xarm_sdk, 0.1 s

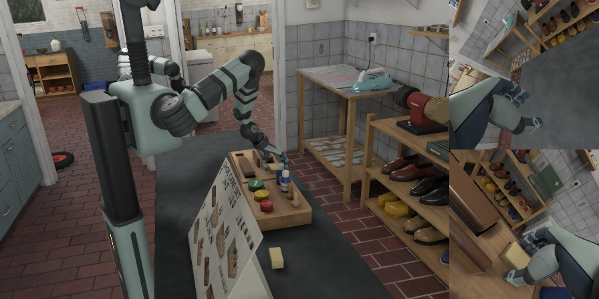R 477 -167 83, 0 -1 -100, 92 -38 1, 53, tips 12 6 105, 17 72 106, 3 72 105, -11 72 102. L 423 322 203, 0 0 -100, -97 -26 0, 41, tips 13 -13 105, 17 -66 105, 3 -66 106, -10 -66 102. Base. Camera -365 -1191 728, 48 79 -39, 84 -54 -8
right.set_servo_cartesian([477.4, -167.3, 82.5, 179.7, 0.5, 67.6])
right.set_gripper_position(558)
right.move_thumb(12.1, 6.4, 104.8)
right.move_index(17.5, 71.9, 105.8)
right.move_middle(2.9, 71.9, 105.2)
right.move_ring(-10.7, 72.1, 101.9)
left.set_servo_cartesian([423.0, 321.7, 202.9, -179.9, 0.0, -75.0])
left.set_gripper_position(428)
left.move_thumb(12.7, -12.6, 104.6)
left.move_index(17.5, -65.6, 105.2)
left.move_middle(3.3, -65.9, 105.6)
left.move_ring(-10.3, -65.7, 102.3)
base.move(0.0, 0.0, 0.0)

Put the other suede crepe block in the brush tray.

right.set_servo_cartesian([477.5, -166.7, 85.0, 179.7, 0.5, 67.6])
right.set_gripper_position(559)
right.move_thumb(12.2, 6.5, 104.9)
right.move_index(17.9, 72.1, 105.7)
right.move_middle(2.9, 72.1, 105.2)
right.move_ring(-10.7, 72.3, 101.9)
left.set_servo_cartesian([423.1, 321.9, 202.8, -179.8, 0.1, -75.0])
left.set_gripper_position(432)
left.move_thumb(12.9, -12.0, 104.6)
left.move_index(17.3, -65.5, 105.0)
left.move_middle(3.3, -66.3, 105.5)
left.move_ring(-10.2, -65.2, 102.2)
base.move(0.0, -0.1, 0.0)
